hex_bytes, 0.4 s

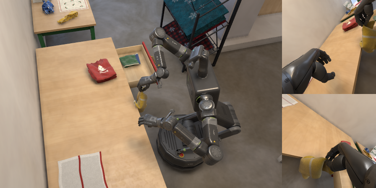R 95 1466 1193, -14 99 0, -99 -14 1, 0, tips 16 43 122, 21 57 125, 4 56 124, -13 52 122, -28 54 109. L 115 1436 887, -27 95 14, 85 31 -44, 39, tips 15 -20 124, 21 -74 125, 4 -74 125, -13 -75 122, -28 -77 109. Base. Camera 2383, 5 78 62, 100 -6 0

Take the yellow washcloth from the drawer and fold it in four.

85E8A8A188047FC843FFF80080080080080080080080080080080080080080080085D79087381880384A961800800800800800800800800800800800800800800800800800800
